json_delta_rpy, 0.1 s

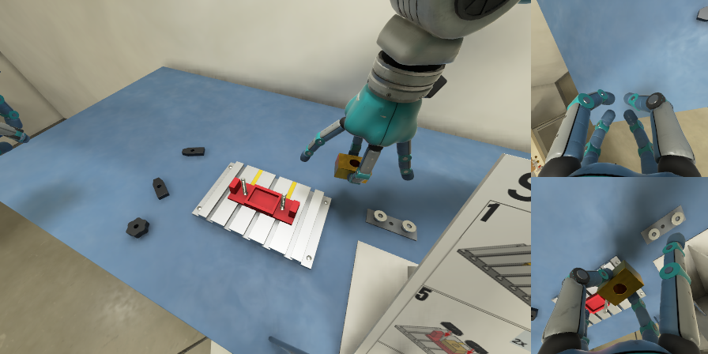R 339 -168 121, 1 -1 -100, -93 36 -1, 28, tips 0 -21 123, 80 0 121, 0 21 123, -76 0 121. L 429 372 155, 48 11 -87, -19 -95 -23, 21, tips 0 17 123, 18 0 123, 0 -17 123, -18 0 123. Base. Head -6 52. Camera 151 -8 352, 61 -6 -79, -10 -99 0

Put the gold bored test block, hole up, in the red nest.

{"right": {"position": {"x": 0.8, "y": 24.0, "z": -0.1}, "rotation": {"roll": 0.2, "pitch": 0.0, "yaw": -1.7}, "grip": 0.11}}
